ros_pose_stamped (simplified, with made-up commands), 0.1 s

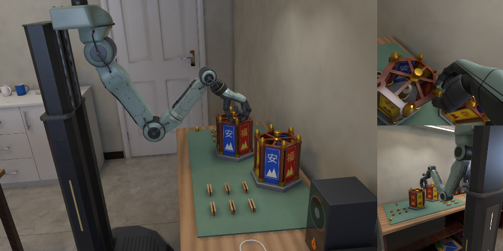R 648 48 235, 5 0 -100, 99 11 5, 35, tips 20 29 148, 31 83 150, 7 84 150, -13 49 74. Base. Camera 394 -1309 774, 2 93 -38, 100 -5 -7
pose: {position: {x: 0.6481, y: 0.0485, z: 0.2353}, orientation: {x: 0.666, y: 0.745, z: 0.019, w: 0.019}}
gripper: {position: 0.0350}
thumb: {thumb_x: 0.0198, thumb_y: 0.0295, thumb_z: 0.1483}
index: {index_x: 0.0312, index_y: 0.0830, index_z: 0.1497}
middle: {middle_x: 0.0073, middle_y: 0.0843, middle_z: 0.1496}
ring: {ring_x: -0.0134, ring_y: 0.0488, ring_z: 0.0744}
base: {forward: 0.0000, left: 0.0000, turn_left: 0.000}

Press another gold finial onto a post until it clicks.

pose: {position: {x: 0.6477, y: 0.0490, z: 0.2624}, orientation: {x: 0.666, y: 0.745, z: 0.019, w: 0.020}}
gripper: {position: 0.0346}
thumb: {thumb_x: 0.0195, thumb_y: 0.0293, thumb_z: 0.1482}
index: {index_x: 0.0309, index_y: 0.0827, index_z: 0.1497}
middle: {middle_x: 0.0076, middle_y: 0.0833, middle_z: 0.1495}
ring: {ring_x: -0.0134, ring_y: 0.0481, ring_z: 0.0787}
base: {forward: 0.0000, left: 0.0000, turn_left: 0.001}
